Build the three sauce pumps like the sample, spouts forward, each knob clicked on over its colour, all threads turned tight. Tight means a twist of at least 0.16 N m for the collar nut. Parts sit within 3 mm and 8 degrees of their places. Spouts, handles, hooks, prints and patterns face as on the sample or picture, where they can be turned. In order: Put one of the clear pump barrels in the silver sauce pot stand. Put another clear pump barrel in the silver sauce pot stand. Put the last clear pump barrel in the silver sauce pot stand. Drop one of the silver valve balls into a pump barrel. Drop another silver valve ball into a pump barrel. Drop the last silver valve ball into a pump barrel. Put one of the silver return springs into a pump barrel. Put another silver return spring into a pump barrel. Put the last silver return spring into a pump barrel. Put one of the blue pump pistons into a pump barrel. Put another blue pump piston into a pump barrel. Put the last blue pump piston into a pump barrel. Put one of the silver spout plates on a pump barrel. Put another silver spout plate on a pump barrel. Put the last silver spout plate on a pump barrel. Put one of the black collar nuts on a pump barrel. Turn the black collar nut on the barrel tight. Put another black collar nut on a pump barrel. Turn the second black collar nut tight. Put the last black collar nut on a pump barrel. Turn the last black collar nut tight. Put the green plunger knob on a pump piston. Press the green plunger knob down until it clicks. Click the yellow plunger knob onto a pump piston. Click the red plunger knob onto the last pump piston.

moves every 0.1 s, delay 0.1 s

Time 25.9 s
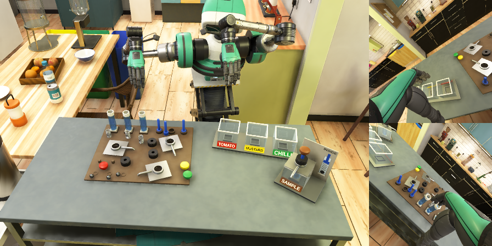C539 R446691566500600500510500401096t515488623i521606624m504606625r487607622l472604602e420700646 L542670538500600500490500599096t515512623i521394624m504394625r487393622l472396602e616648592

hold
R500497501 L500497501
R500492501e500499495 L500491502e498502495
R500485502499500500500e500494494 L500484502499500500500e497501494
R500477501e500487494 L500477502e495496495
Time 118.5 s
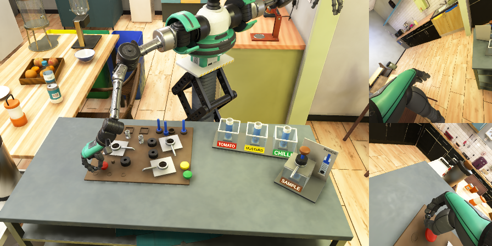C539 R408729461501600501401501486010t515533624i525558626m506558626r491540559l479540553e438650543 L669630623500600500435500576096t515512623i521394624m504394625r487393622l472396602e639640702

R556478512500493500500t502514496m500494497r499501498l500501498
R557483513501493500500
R558485514501493500500
R559487515501493499500r500502499l500501499
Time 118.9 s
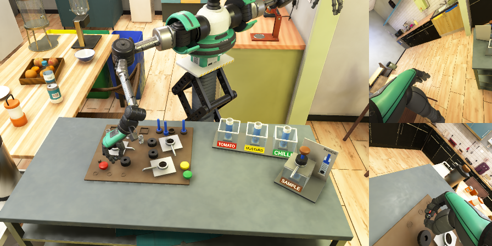C539 R430719465500600500403500477010t516533624i525558626m506557625r490541556l478541551e432649551 L669630623500600500435500576096t515512623i521394624m504394625r487393622l472396602e639640702

R558489517501493499500
R558491518501493499500
R559492518501493500500
R559493519501493500500
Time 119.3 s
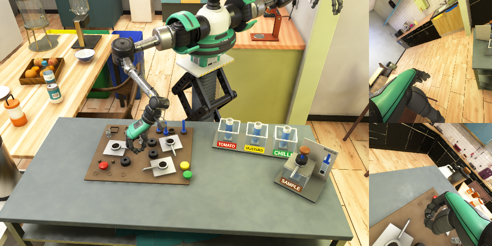C539 R454715472500600500406500467010t516533624i525558626m506558625r490543556l478542550e432648551 L669630623500600500435500576096t515512623i521394624m504394625r487393622l472396602e639640702

R559493520501493500500
R558494521501493499500
R558494521501492499500
R557495522501492500500
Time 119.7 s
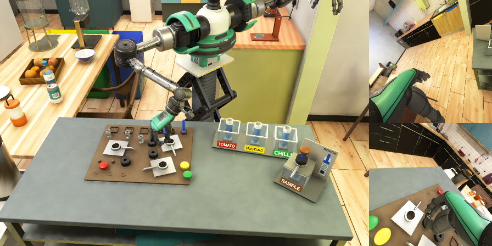C539 R477712480500600500409500458010t516533624i525558626m506558625r490543556l478542550e435648546 L669630623500600500435500576096t515512623i521394624m504394625r487393622l472396602e639640702

R556494523501493500500
R556494524501493500500
R555494524500493500500e527497475
R555494525500493500500e531496475
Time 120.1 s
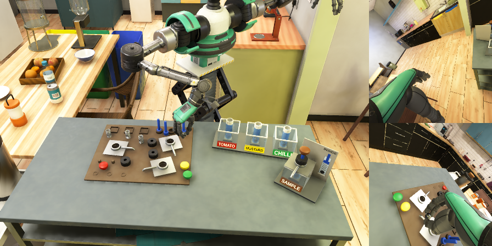C539 R500709489500600500414500449010t516533624i525558626m506558625r490543556l478542550e443648538 L669630623500600500435500576096t515512623i521394624m504394625r487393622l472396602e639640702

R554493526500493500500e536493475
R554496527501493500500
R554495527501493500500
R553496528501494500500
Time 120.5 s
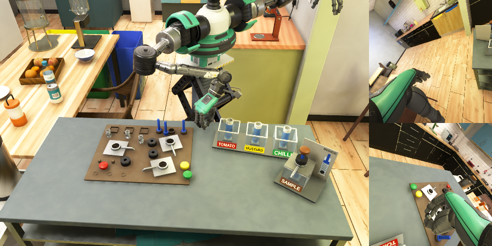C539 R522707500499600500420499440010t516533624i525558626m506558625r490543556l478542550e458646528 L669630623500600500435500576096t515512623i521394624m504394625r487393622l472396602e639639702

R552496528500494499500
R548498527500495499500e548491487
R541500524e544483491
R528503516500499500500e533484495
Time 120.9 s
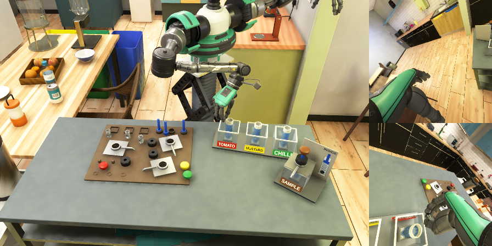C539 R542706512499600500424499434010t516533624i525558626m506558625r490543556l478542550e477645521 L669630623500600500435500576096t515512623i521394624m504394625r487393622l472396602e639640702

R515506509t502513496i497492497e519492498
R505508503e510494500
R501504500e503494500 Le499498501
R499502500e500495500
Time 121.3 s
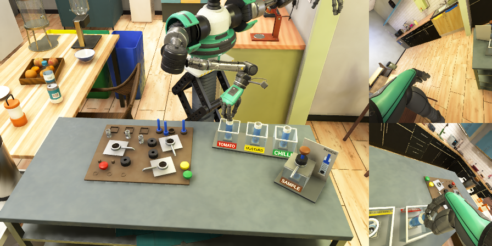C539 R549708515499600500425499434010t516533624i523558626m506557625r490543556l478542550e487641519 L669629623500600500435500576096t515512623i521394624m504394625r487393622l472396602e639640702

R499503501 Le501503499
hold
hold
hold
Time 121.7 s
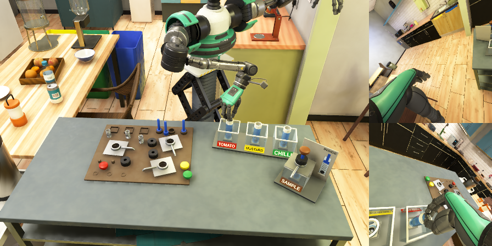C539 R549709515499600500425499434010t516533624i523559626m506557625r490543556l478542550e488638519 L669630623500600499435501576096t515512623i521394624m504394625r487393622l472396602e639639702

hold
hold
R499500500
R499501500
R499502500
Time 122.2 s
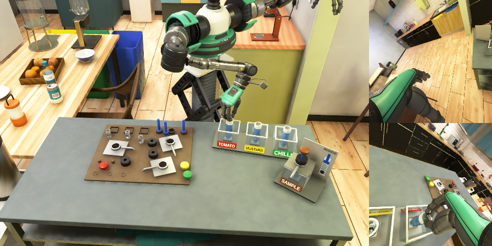C539 R548709515499600500425499434010t516533624i523559626m506557625r490543556l478542550e488639519 L669630623500600500435500576096t515512623i521394624m504394625r487393622l472396602e639639702

hold
hold
hold
Rt500507499i500496499m500497499
R500500500t500501500i500499500m500499500
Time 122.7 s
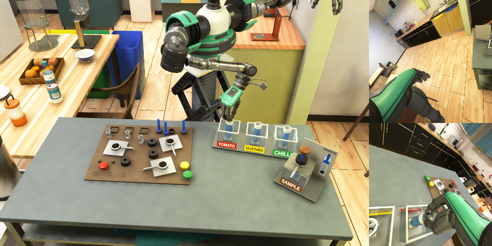C539 R548710515499600500425500434010t516533624i523559626m506557625r490543556l478542550e488639519 L669630623500600500435500576096t515512623i521394624m504394625r487393622l472396602e639639702

Rt500499500i500501500m500501500
R500499500t500499500i499502500m500502500
R500498500t500498499i499503499m500503499
R500497500i500503500m500503500
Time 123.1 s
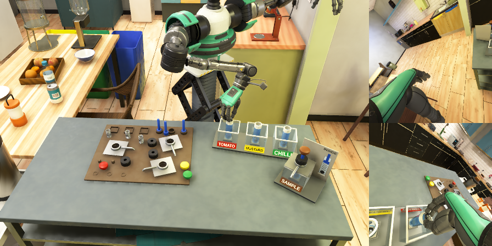C539 R548710515499600500425499434014t516531625i524560626m506559625r490543556l478542550e488639519 L669630623500600500435500576096t515512623i521394624m504394625r487393622l472396602e639639702

R500492500t500493500i500508500m500508500r500498504l500498503
R500487500t500496500l500499503e498493500
R500484500t499497500i500504499r500498507l501498506e498486502
R499485500m500502500l501499503e499487502
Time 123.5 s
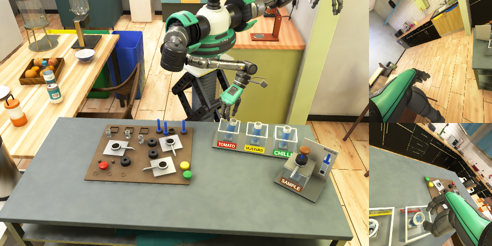C539 R548707515500600500425500434026t516526624i523567626m506566625r490541559l478541553e487638520 L669630623500600500435500576096t515512623i521394624m504394625r487393622l472396602e639639702

R500490500e498492501
Rr500500502l500500502
Rr500500502l500500503
Rr500500502l500500502
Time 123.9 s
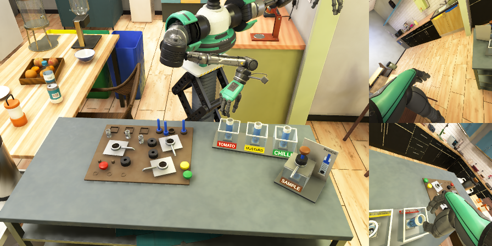C539 R548703515500600500425500434027t515525624i523568625m506568625r490540563l479539556e487634520 L669630623500600500435500576096t515512623i521394624m504394625r487393622l472396602e639639702

Rr500500502l500500502
hold
Rt500499500i500502501
Rt500491502i499511503m499491494
Rt500478502i496524502m499481478l501500500
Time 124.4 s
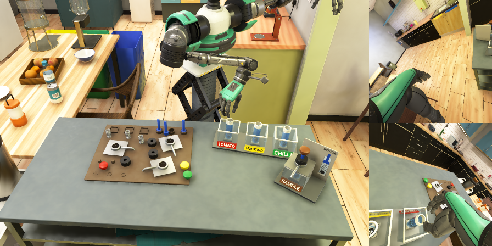C539 R548703515499600500425500434029t515525624i523569626m506567625r490540566l478539559e487634520 L669630623500600500435500576096t515512623i521394624m504394625r487393622l472396602e639639702

Rt500469500i496531499m499477460
Rt500472497i496526496m499487460
Rm501495473
Rt500492498i495505498
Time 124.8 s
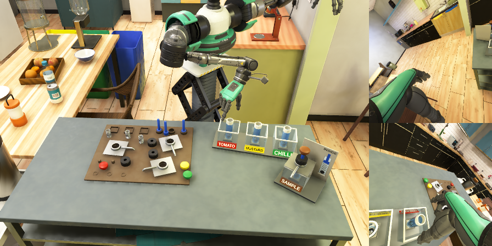C539 R548703515499600500425500434066t515493624i519603625m505544581r490540566l479539559e487634520 L669630623500600500435500576096t515512623i521394624m504394625r487393622l472396602e639639702

Ri497501499m501500496
hold
R496500499t500510501i499495501m500500499
R490501496t500511501i499490501
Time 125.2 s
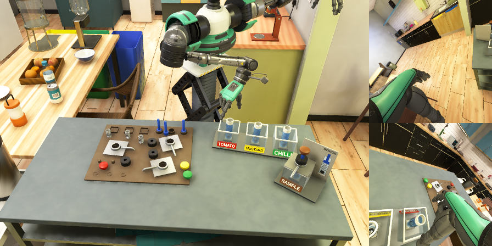C539 R548703515499600500425500434071t515488623i516605624m506544575r490540566l479539559e487634520 L669630623500600500435500576096t515512623i521394624m504394625r487393622l472396602e639639702

R479503492500502500500t500511501i500485502
R466506488500505500500t500511500i500486501
R455509486500507500500t500512500i500487500
R448511484500508500500t500512500i500489500
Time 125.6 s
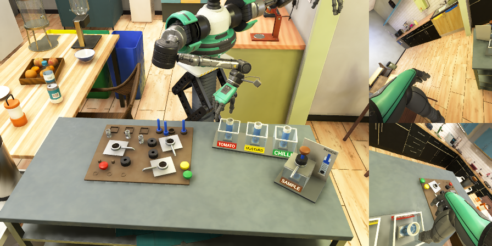C539 R538705511499600500422500437047t515504624i515588626m506544574r490540566l479539559e479636521 L669630623500600500435500576096t515512623i521394624m504394625r487393622l472396602e639639702

R445512485500508500500t500502500i500499500
R444513488500509500500t500506500i500496500m500500499r500500499
R444513491500509500500t500501500m501500500r500499500
R444513493500509500500t500504500m500500501
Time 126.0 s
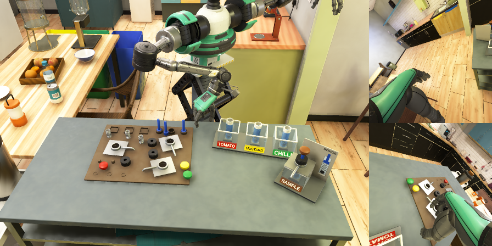C539 R516710505500600500415500447035t515512624i515581626m506544574r490540566l479539559e458642528 L669630623500600500435500576096t515512623i521394624m504394625r487393622l472396602e639639702

R444513495500509500500t500504500i500497500m500500501
R443513498500509500500t500502500r500501500
R443513500500509501500t501506499i501492499m500500498r500501498l500500499
R443513503499509501500t500500499i500499500m500500499r500501500l500499500
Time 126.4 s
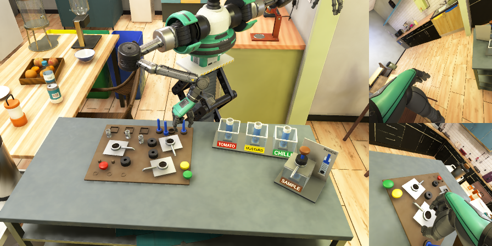C539 R493715503501600501409501458030t515515624i515577626m506543575r490540566l479539559e440649541 L669630623500600500435500576096t515512623i521394624m504394625r487393622l472396602e639639702

R443513505499510501500t500501500i500501500
R444513508500510500500m500500501r500500501l500500501
R444513510500509500500
R445513512500509500500
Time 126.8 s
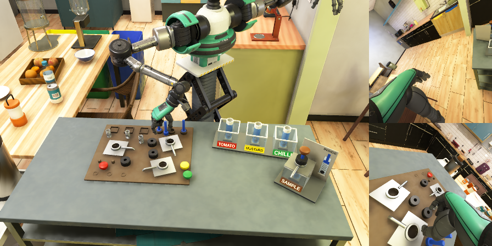C539 R469721506501600501404501471028t515517624i515576625m506543574r490541566l479539560e427653559 L669630623500600500435500576096t515512623i521394624m504394625r487393622l472396602e639639702

R449512513500507501500
R456511513500505501500
R468510510499503500500
R482510506
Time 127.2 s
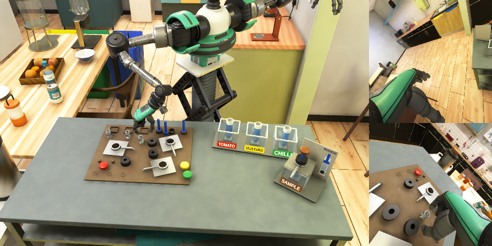C539 R449726511500600501402500479028t515517624i515577625m506543574r490541566l479539560e421652576 L669630623500600500435500576096t515512623i521394624m504394625r487393622l472396602e639639702

R493508502
R498505501
hold
hold
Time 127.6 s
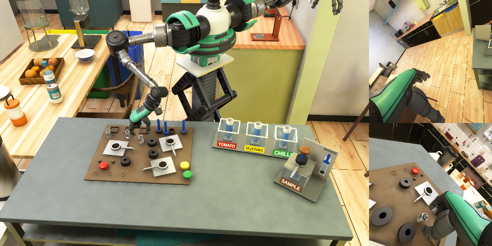C539 R446728512501600500402501480028t515517624i515577625m506543574r490541566l479539560e420652580 L669630623500600500435500576096t515512623i521394624m504394625r487393622l472396602e639639702

R500500500
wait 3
R499504500501501501500t500505500i500495500
R498509499
R498513499t500505500i500495500
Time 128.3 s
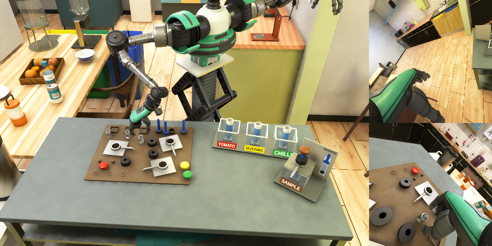C539 R446729512500600500402500480027t515518624i515576625m506543574r490541566l479539560e420652579 L669630623500600500435500576096t515512623i521394624m504394625r487393622l472396602e639639702

R499513499t500504500i500495500
R500509500t500504500i500495500
R500505500t500504500i500495500
R500502500t500504500i500495500e500503500
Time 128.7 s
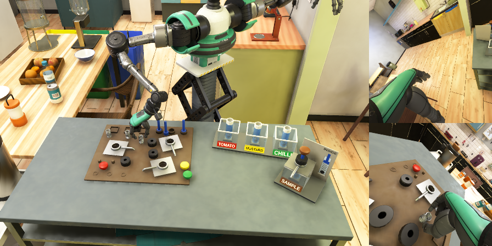C539 R446734511500600501402500481017t515524624i515569625m506543574r490541566l479539560e421652576 L669630623500600500435500576096t515512623i521394624m504394625r487393622l472396602e639639702

Rt500504500i500495500e500503501
Rt499504500i500495500
Rt499504500i500495500
Rt500502499i500497499
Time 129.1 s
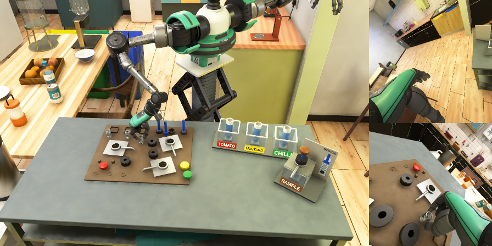C539 R446734511500600501402500481011t515528624i515564626m506543574r490541566l479539560e421652576 L669630623500600500435500576096t515512623i521394624m504394625r487393622l472396602e639639702

Rt501507498i501493498m500500498r500500499l500500498
R500499500t502512496i502488496m500500497r500500497
R500494500t501514496i502487495m500500497l501500497
R501486500500499500500t501514496i502486495m500500497r500500497
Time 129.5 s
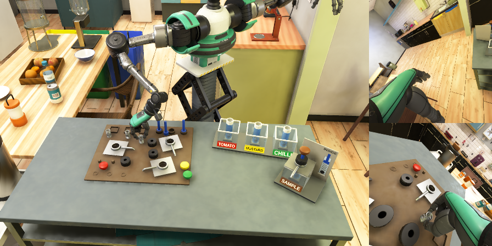C539 R446734511500600501402500481009t515529624i515562625m506544573r490541565l479539558e421652576 L669630623500600500435500576096t515512623i521394624m504394625r487393622l472396602e639639702

R507475497500497500500m500500497r500500497l501501497
R515466494500494500500m500500497r500500497
R528463488499490500500m500500497r500500497l500500498e501502494
R540466484498486500500t501514496m500500497r500500497l500500498
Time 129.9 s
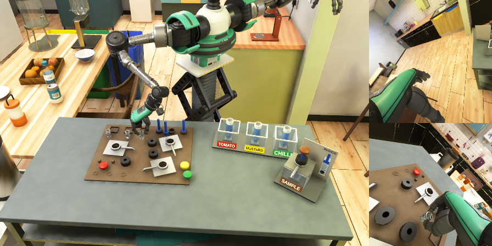C539 R448725510500600501403500477008t515529624i515561625m507544569r490540561l479540555e421651578 L669630623500600500435500576096t515512623i521394624m504394625r487393622l472396602e639639702

R549473481498483500500
R553480481498482500500m500500497r500501497l500501498
R555485481498482499500
R556489483498482499500
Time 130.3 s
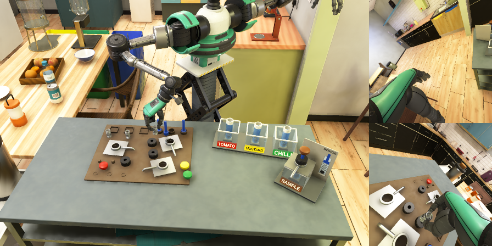C539 R467714503500600498410499456008t515529624i515561625m507544566r491541558l479540553e423651568 L669630623500600500435500576096t515512623i521394624m504394625r487393622l472396602e639639702

R557491484497482500500i502487496m500501498r499501499l500501499
R557493486497482500500
R557493487497483500500
R557493489498483500500
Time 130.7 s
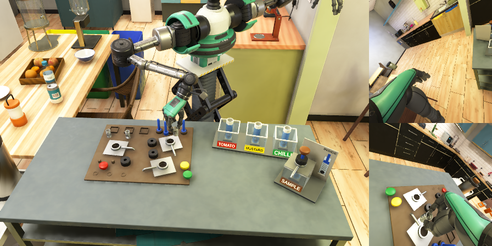C539 R490710497501600494424497435009t515530624i515562625m507545563r490542556l478542551e432649551 L669630623500600500435500576096t515512623i521394624m504394625r487393622l472396602e639639702

R558493491498482500500
R559494492497482500500
R559494493497482501500e538492468
R559493495497482501500
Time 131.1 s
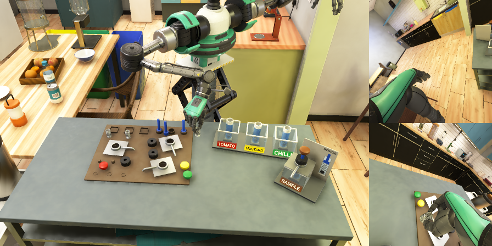C539 R514707493502600491442494419009t515530624i515562625m507545563r490542556l478542551e445648536 L669630623500600500435500576096t515512623i521394624m504394625r487393622l472396602e639639702

R558492497497483501500
R558494499497483501500
R559493500497482501500
R559493501497482501500e540494485
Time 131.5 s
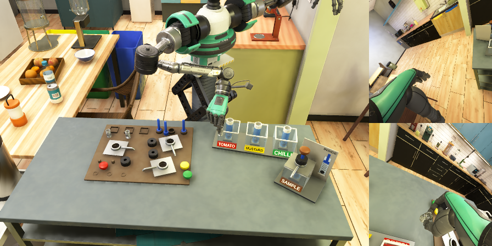C539 R538705491502599488464489407009t515530624i515562625m507545563r490542556l478542551e462644526 L669630623500600500435500576096t515512623i521394624m504394625r487393622l472396602e639639702

R559493503497482501500e542491488
R559493504497482501500e543492490 Le500501500
R558494506497483501500e542494493
R558495508497483502500
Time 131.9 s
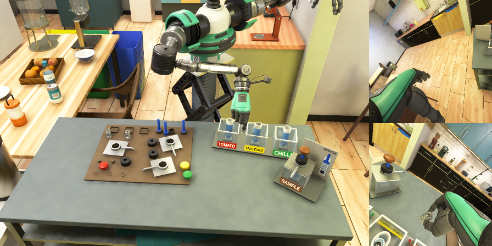C539 R562702492503599485489485402009t515530624i515562625m507545563r490542556l478542551e479641520 L669629623500600500435501576096t515512623i521394624m504394625r487393622l472396602e639639702

R559492509497482502500
R558495511497482502500
R557496512497484501500e542498503
R555498513498487501500e543497506
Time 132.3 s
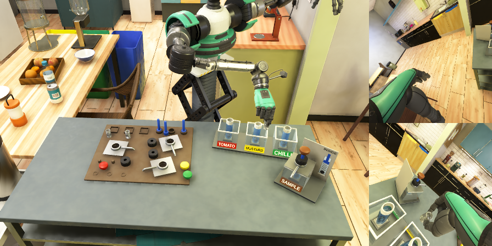C539 R586700496503598482513482403009t515530624i515562625m507545563r490542556l478542551e497641519 L669630623500600500435500576096t515512623i521394624m504394625r487393622l472396602e639639702

R548501512498491501500e541500508
R539502510499495500500
R523507506
R509509502
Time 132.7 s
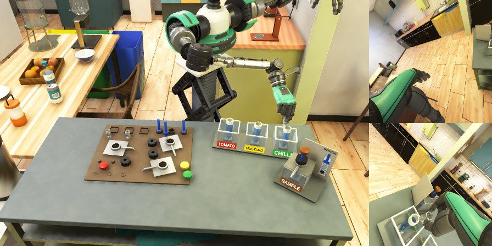C539 R606700501504598480527480406009t515530624i515562625m507545563r490542556l478542551e514640522 L669630623500600500435500576096t515512623i521394624m504394625r487393622l472396602e639639702

R501507500
R500504500
hold
hold
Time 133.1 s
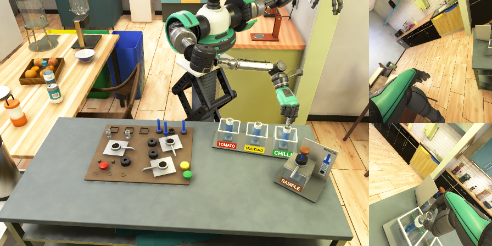C539 R609703502505598480527480406009t515530624i515562625m507545563r490542556l478542551e516642523 L669630623500600500435500576096t515512623i521394624m504394625r487393622l472396602e639639702

hold
R499500499
R498501498
R498502498
R499503499
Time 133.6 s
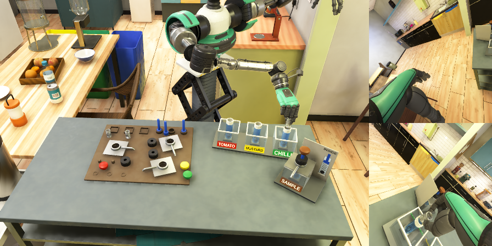C539 R609703501505598480527480406009t515530624i515562625m507545563r490542556l478542551e516642523 L669630623500600500435500576096t515512623i521394624m504394625r487393622l472396602e639639702

R500504501
R500504502
R499503502501499501500
R499502501503499501500
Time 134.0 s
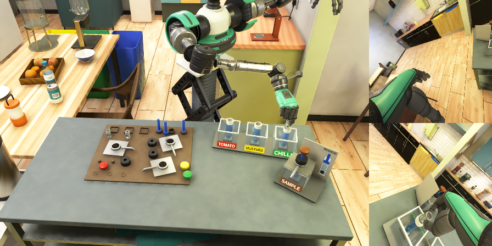C539 R608705501505598480527480406009t515530624i515562625m507545563r490542556l478542551e516643523 L669630623500600500435500576096t515512623i521394624m504394625r487393622l472396602e639639702

R500503499506500502500
R501503496509501502500
R502504495510500503500
R501504495509500503500
